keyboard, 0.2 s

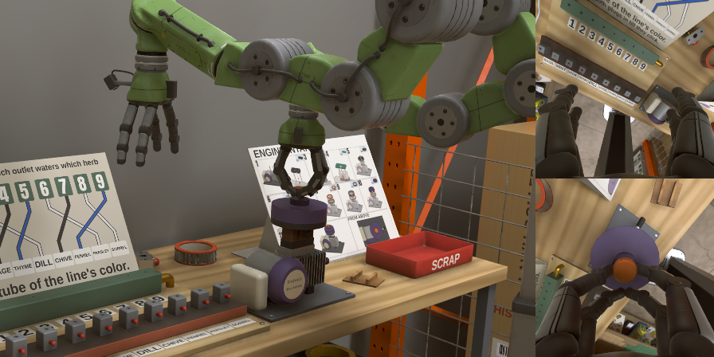R 84 402 1771, 0 100 0, 98 0 -22, 27, tips 19 -21 147, 18 22 147, -18 7 142, -18 -6 143. L -202 308 1614, 0 100 0, 31 0 95, 126, tips 18 74 147, 18 -74 147, -18 -74 147, -18 74 147. Base. Camera 635, 1 21 98, 100 -5 0

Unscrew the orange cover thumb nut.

R> d8 w1 q25 x15 thumb 0 -3 0 index 0 5 1 middle 0 4 1 ring 0 -4 1
